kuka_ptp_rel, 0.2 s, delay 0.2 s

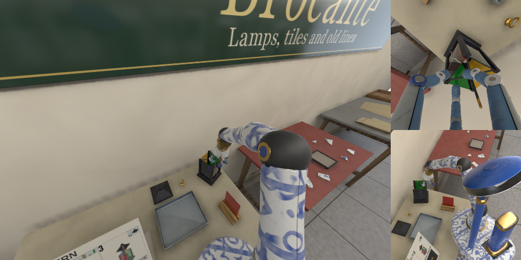R joints 0 29 16 99 -12 37 -36, 584 113 211, 26 6 -96, 51 84 19, 29, tips 0 -22 146, 21 12 146, -20 12 146. Torso joints 585. Base. Camera 27 165 826, 80 13 -58, 16 -99 0

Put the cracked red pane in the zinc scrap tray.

PTP_REL {A1 -0.97, A2 4.83, A3 -0.11, A4 -8.08, A5 0.27, A6 9.06, A7 -0.65}
GRIP(17.8)
SET_thumb({thumb_x 0.0, thumb_y 3.5, thumb_z -1.0})
SET_index({index_x -3.4, index_y -1.6, index_z -1.0})
SET_middle({middle_x 4.1, middle_y -2.1, middle_z -2.0})
